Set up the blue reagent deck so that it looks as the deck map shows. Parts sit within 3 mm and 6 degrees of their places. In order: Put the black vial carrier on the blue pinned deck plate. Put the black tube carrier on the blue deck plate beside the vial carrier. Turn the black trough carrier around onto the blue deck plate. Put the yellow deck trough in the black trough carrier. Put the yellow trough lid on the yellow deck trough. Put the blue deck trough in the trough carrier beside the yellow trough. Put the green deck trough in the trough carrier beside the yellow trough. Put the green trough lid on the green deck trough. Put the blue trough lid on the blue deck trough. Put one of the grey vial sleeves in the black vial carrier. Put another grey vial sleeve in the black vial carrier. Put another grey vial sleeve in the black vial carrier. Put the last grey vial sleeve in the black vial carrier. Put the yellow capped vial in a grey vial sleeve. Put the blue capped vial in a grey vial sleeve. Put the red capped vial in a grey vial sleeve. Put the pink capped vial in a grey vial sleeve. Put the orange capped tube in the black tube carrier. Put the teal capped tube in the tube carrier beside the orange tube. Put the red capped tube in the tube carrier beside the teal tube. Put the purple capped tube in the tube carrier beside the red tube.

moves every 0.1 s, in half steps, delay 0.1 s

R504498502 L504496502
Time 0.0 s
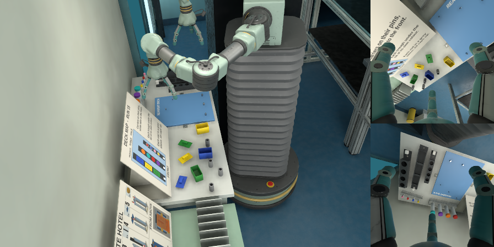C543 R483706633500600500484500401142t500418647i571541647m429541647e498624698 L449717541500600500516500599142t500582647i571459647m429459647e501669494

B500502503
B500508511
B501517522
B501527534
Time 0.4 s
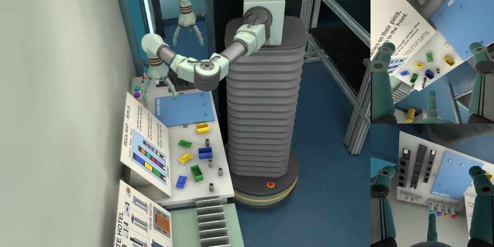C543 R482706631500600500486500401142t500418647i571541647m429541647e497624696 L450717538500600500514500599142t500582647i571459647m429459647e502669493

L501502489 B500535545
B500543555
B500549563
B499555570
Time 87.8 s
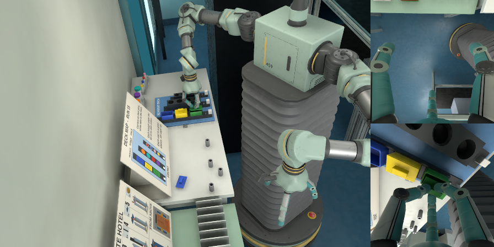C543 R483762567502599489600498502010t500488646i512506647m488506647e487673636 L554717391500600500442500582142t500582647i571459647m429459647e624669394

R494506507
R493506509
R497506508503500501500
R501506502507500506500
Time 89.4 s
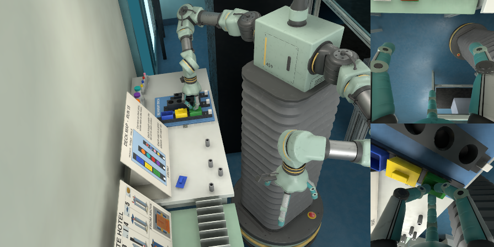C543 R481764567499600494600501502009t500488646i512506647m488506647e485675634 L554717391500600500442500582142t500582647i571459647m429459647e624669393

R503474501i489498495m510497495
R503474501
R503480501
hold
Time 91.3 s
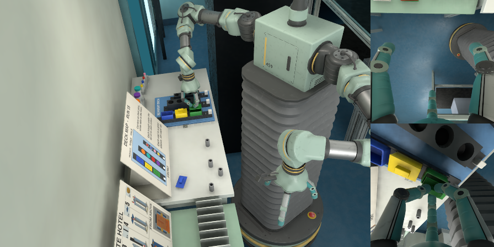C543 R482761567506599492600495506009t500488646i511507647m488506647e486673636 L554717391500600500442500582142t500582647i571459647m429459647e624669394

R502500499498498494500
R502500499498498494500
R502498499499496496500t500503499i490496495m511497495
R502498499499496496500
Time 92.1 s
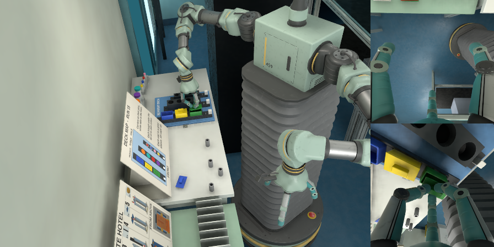C543 R482762567512599490599489509010t500488646i512506647m488506647e486673636 L554717391500600500442500582142t500582647i571459647m429459647e624669394

R496508506
R495506508
R495506508
R498506505505500502500
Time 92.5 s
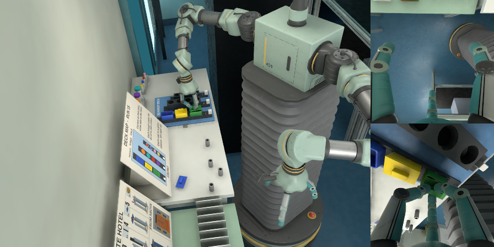C543 R481764567512599490599489509010t500488646i512506647m488506647e486674635 L554717391500600500442500582142t500582647i571459647m429459647e624669394

R502506499511500506500
R507506495516500509500
R506506493514500509500
R507504495511500506500
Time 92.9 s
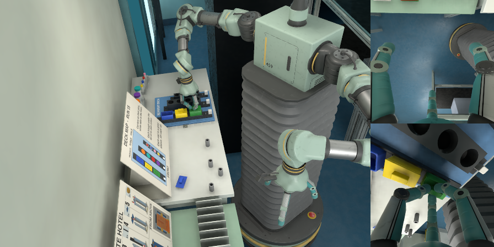C543 R481765568509599495599492508010t500488646i512506647m488506647e484675633 L554717391500600500442500582142t500582647i571459647m429459647e624669394

hold
hold
hold
R503498501i491498496m509497496
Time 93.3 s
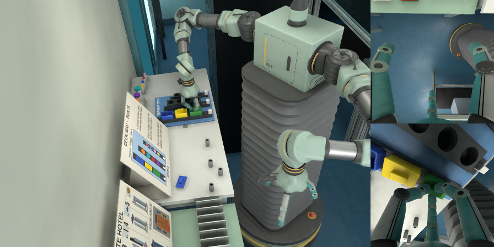C543 R481766567506600500600494508010t500488646i512506647m488506647e482676630 L554717391500600500442500582142t500582647i571459647m429459647e624669394

R503496501t500501500i497499499m504499499
R502494499t500499500i501500500m499500500
R502492499t500498500i502501500m498501500
R503480501t500497500i502502500m497502500
R503466501t500496500i503502500m497502500
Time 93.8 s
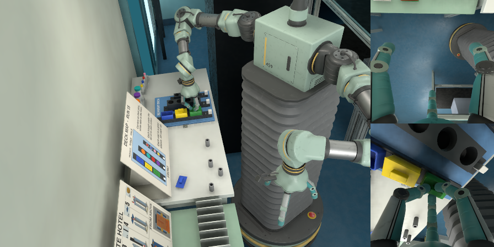C543 R481765567506600500600494508013t500487646i513507647m487507648e482676630 L554717391500600500442500582142t500582647i571459647m429459647e624669394

R501460502t500493500i506504499m494504499
R501464497t500494500i505503499m496503499
R499476481500510500500
R496488456501524502500i501501500
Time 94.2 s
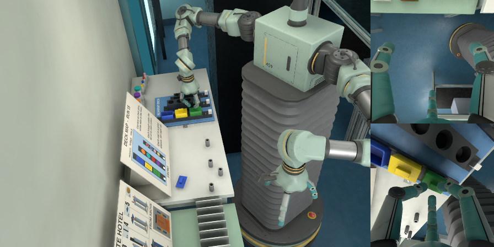C543 R481760567506600500600494508025t500480646i518510646m482510647e483674632 L554717391500600500442500582142t500582647i571459647m429459647e624669394

R489496421501542502500t500499500
R487498394501558502500e435514399
R483498374501568502500e430510379
R483496367501572502500
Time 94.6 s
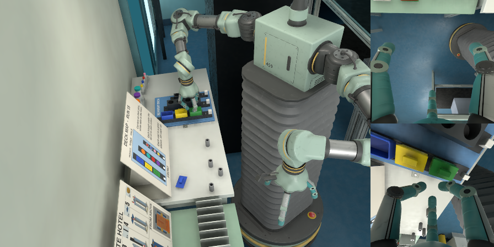C543 R479758555505600499599495486028t500478646i519511646m481511647e476676622 L554717391500600500442500582142t500582647i571459647m429459647e624669393

R482496365501574502500
R485496366501574502500
R483496367501574502500
R484498369501574502500
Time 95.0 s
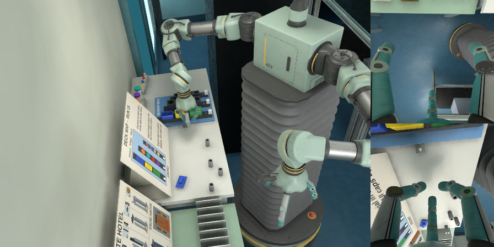C543 R476758531503600498583496445028t500478646i519511646m481511647e465677599 L554717391500600500442500582142t500582647i571459647m429459647e624669394

R483498367501574502500
R483498367501574502500
R483496367501572502500
R481498368501572502500
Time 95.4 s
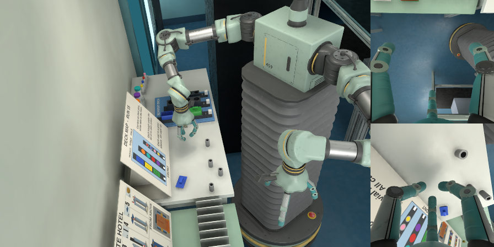C543 R472759508502600499551498414028t500478646i519511646m481511647e461677575 L554717391500600500442500582142t500582647i571459647m429459647e624669394

R481502368501572502500
R482510370501572502500
R484532380501568502500
R486554392501562502500
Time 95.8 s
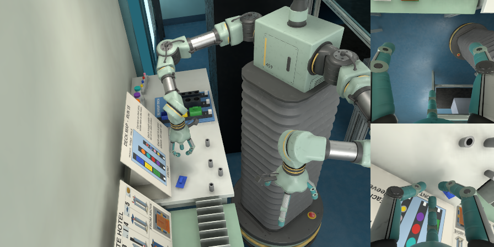C543 R468759483501600500508500400028t500478646i519511646m481511647e464677550 L554717391500600500442500582142t500582647i571459647m429459647e624669394

R490560418500548500500
R493552443500534500500
R496530472498518501500
hold
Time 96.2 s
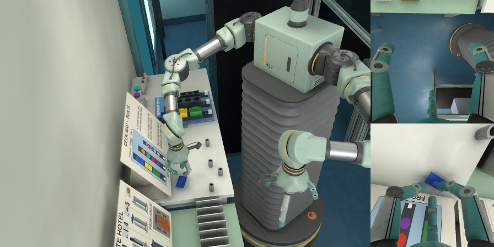C543 R466769466501600501476501403028t500478646i519511646m481511647e472684532 L554717390500600500442500582142t500582647i571459647m429459647e624669394

hold
hold
hold
hold
